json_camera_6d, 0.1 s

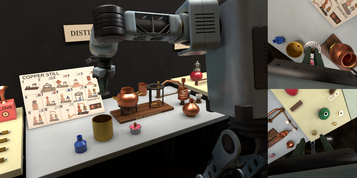R 614 -303 1268, 4 95 31, 99 -8 12, 50. L -152 5 992, -11 91 40, 54 -28 79, 11. Base. Camera 1257, -4 -95 -31
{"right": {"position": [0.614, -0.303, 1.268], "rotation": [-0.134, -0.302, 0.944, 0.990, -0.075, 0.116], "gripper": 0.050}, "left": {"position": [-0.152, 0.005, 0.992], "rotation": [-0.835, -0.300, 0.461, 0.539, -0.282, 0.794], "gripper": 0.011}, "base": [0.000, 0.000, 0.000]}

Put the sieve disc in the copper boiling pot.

{"right": {"position": [0.614, -0.303, 1.268], "rotation": [-0.134, -0.302, 0.944, 0.990, -0.075, 0.116], "gripper": 0.050}, "left": {"position": [-0.118, -0.014, 1.029], "rotation": [-0.835, -0.299, 0.462, 0.540, -0.285, 0.792], "gripper": 0.000}, "base": [0.000, 0.000, 0.000]}
